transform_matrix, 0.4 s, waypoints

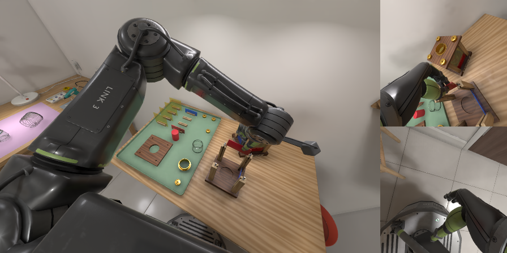R -63 -312 445, 37 52 -77, -37 -67 -64, 96, tips 15 -12 123, 21 106 124, 4 106 125, -13 107 122, -28 104 102. L 408 -85 1023, -6 11 -99, -98 16 8, 0, tips 15 -39 124, 24 -52 125, 6 -53 125, -10 -43 56, -22 -42 51. Base. Head 19 48. Camera 95 24 1424, 63 22 -74, 32 -95 0
right matrix: 0.849 -0.375 0.372 -0.063 -0.525 -0.672 0.522 -0.312 0.055 -0.639 -0.767 0.445; gripper: 0.096; thumb: 0.015 -0.012 0.123; index: 0.021 0.106 0.124; middle: 0.004 0.106 0.125; ring: -0.013 0.107 0.122; little: -0.028 0.104 0.102
left matrix: -0.163 -0.985 -0.058 0.408 -0.981 0.156 0.114 -0.085 -0.103 0.076 -0.992 1.023; gripper: 0.000; thumb: 0.015 -0.039 0.124; index: 0.024 -0.052 0.125; middle: 0.006 -0.053 0.125; ring: -0.010 -0.043 0.056; little: -0.022 -0.042 0.051
base: 0.000 0.000 0.000
head: 0.329 0.837

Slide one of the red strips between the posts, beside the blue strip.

right matrix: 0.849 -0.374 0.373 -0.064 -0.525 -0.673 0.521 -0.311 0.056 -0.638 -0.768 0.445
left matrix: -0.161 -0.985 -0.057 0.404 -0.982 0.154 0.108 -0.085 -0.098 0.074 -0.992 1.021; thumb: 0.018 -0.054 0.119; index: 0.022 -0.043 0.122; middle: 0.005 -0.045 0.121; ring: -0.011 -0.043 0.056
base: 0.000 -0.001 0.000
